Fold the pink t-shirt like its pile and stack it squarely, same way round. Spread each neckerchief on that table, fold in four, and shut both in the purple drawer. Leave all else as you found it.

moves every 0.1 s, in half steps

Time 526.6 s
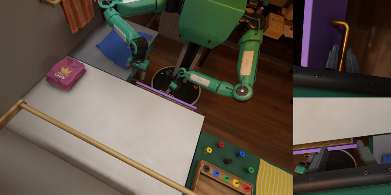C560 R503689389501599489409505541061e457642475 L556747391452579462535556575015e649671357

L485494465496500503500e497484494
L487494466
L487494468
L488494471
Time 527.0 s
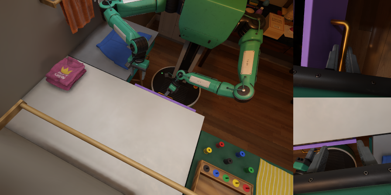C560 R503689389501599489409505541061e457642475 L554747387452579462535557575015e649669357

L491494475
L492494477
L494494481
hold
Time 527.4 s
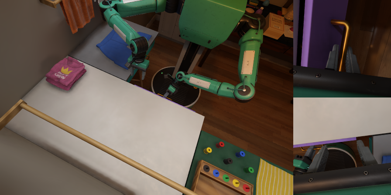C560 R503689389501599489409505541061e457642475 L552747384452579462535557575015e649668356

hold
hold
L495494484
L492494480
L493494478
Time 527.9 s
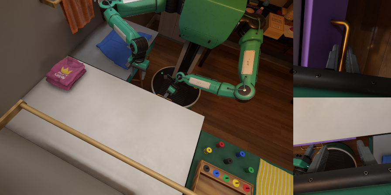C560 R503689389500599489409505541061e457642475 L552747383452579462535557575015e649668356

L492494480
L493494478
L493494478
L492494477
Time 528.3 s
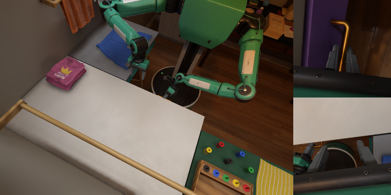C560 R503689389501599489409505541061e457642475 L551747381452579462535557575015e649667356

L492494477
L494494481
L495494484
L495494484
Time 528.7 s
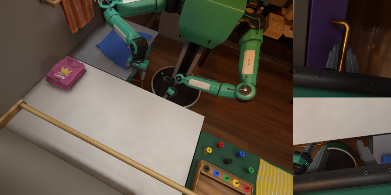C560 R503689389501599489409505541061e457642475 L550747379452579462535557575015e649667356

L495494484
L495494484
L495494484
L495494484
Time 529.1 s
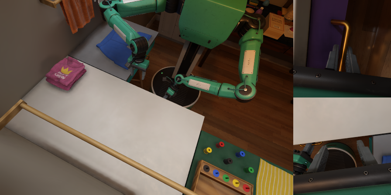C560 R503689389501599489409505541061e457642475 L550747378452579462535557575015e649667356

L495494484
L495494484
L495494484
L495494484
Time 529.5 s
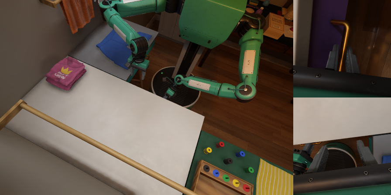C560 R503689389501599489409505541061e457642475 L549747377452579462535557575015e649667356

L495494484
L497494485e495490497
L497494485
L495494484
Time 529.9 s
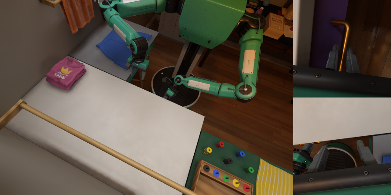C560 R503689389501599489409505541061e457642475 L549747376452579462535557575015e649666355

L495494484
L494494481
hold
L493494478
L493494476
L502498501500500500507
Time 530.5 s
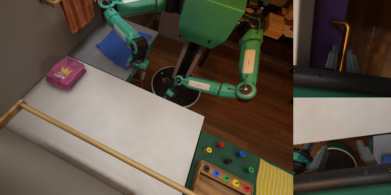C560 R503689389500599488409505541061e457642475 L549747376452579463535556575016e649665355

L503496499497500501500
L501494498
hold
hold
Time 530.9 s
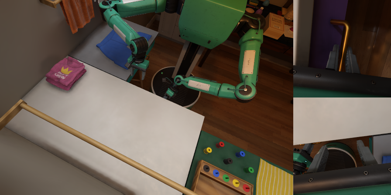C560 R503689388501599489409505541061e457642475 L549747376452579462535557575014e649666355

hold
L504488497497500501510
L505484498497500501508
L507484504
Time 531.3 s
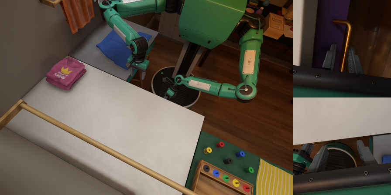C560 R503689388501599489409505541061e457642475 L549746376452578461535558574024e649665355

L510484507
L512478511
L516474513
L519472515
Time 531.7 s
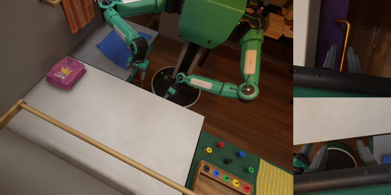C560 R503689388501599489409505541061e457642475 L551742378452579461535558574022e651664354

L523470517
L530466525e510484494
L532464529e513484493
L524476519e509490496
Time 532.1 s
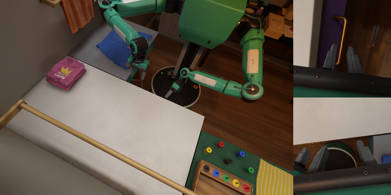C560 R503689388501599489409505541061e457642475 L557734383452578461535558574022e654661353

Le503496499
L502498501
hold
L504496505500500500538
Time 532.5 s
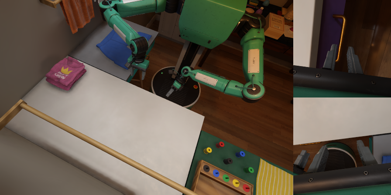C560 R503689388501599489409505541061e457642475 L558733384452578461535558574022e654660353

L520480518
L536464530502500501500
L544454532503500499500
L544452528504500497500e519472490
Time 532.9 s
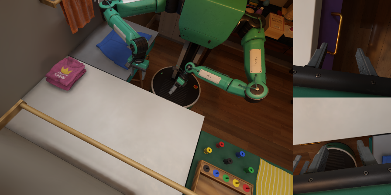C560 R503689389501599489409505541061e457642475 L564727389452579462535557574060e658658352

L544450524507498495500
L546448520510498494500
L545450517511500492500
L546452516513500493500
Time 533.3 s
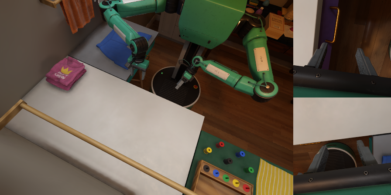C560 R503689388501599489409505541061e457642475 L574716393456583467537550578060e663651349

L543452514513498493500
L542454511514498491500e531456496
L538458509514500491500e533454497
L532464508511500492500
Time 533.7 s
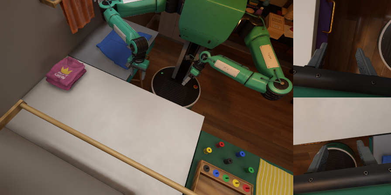C560 R503689388501599489409505541061e457641475 L582706396461589476539540583060e671642348

L520478506507500495500
hold
hold
hold
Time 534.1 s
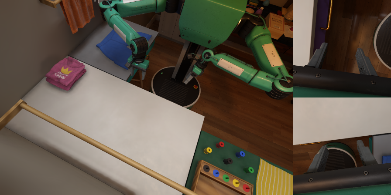C560 R503689388501599489409505541061e457641475 L585704397463590479539536584060e673639348

L502498501
hold
hold
hold
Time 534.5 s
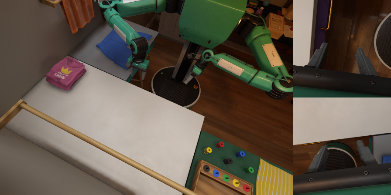C560 R503689388500599489409505541061e457641475 L585704397463590479540536584060e673639348

hold
hold
hold
hold
